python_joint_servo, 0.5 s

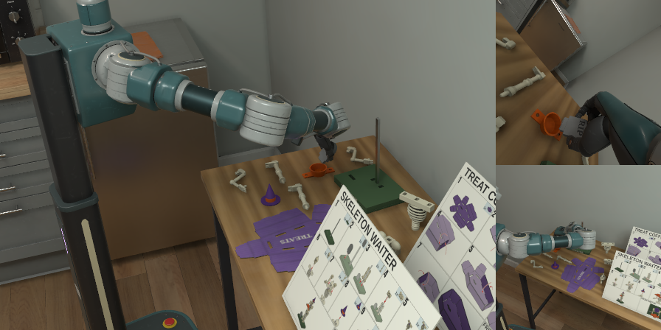R joints 75 56 -102 84 -43 33 87, 580 -176 892, 29 14 -95, 14 97 18, 23, tips 16 19 125, 15 69 126, 6 45 62, -10 43 55, -22 42 51. Torso joints 758. Base. Camera -353 -1643 1903, 36 78 -51, 88 -47 -8
arm.servo_j([1.312, 0.969, -1.780, 1.464, -0.755, 0.570, 1.525])
arm.gripper.move(0.023)
arm.move_thumb(0.016, 0.019, 0.125)
arm.move_index(0.015, 0.069, 0.126)
arm.move_middle(0.006, 0.045, 0.062)
arm.move_ring(-0.010, 0.043, 0.055)
arm.move_little(-0.022, 0.042, 0.051)
torso.move(0.758)
base.move(0.000, 0.000, 0.000)

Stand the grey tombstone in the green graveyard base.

arm.servo_j([1.158, 1.103, -1.654, 1.595, -0.798, 0.309, 1.204])
arm.gripper.move(0.008)
arm.move_thumb(0.017, 0.034, 0.122)
arm.move_index(0.017, 0.055, 0.122)
arm.move_middle(0.006, 0.045, 0.063)
arm.move_ring(-0.011, 0.043, 0.055)
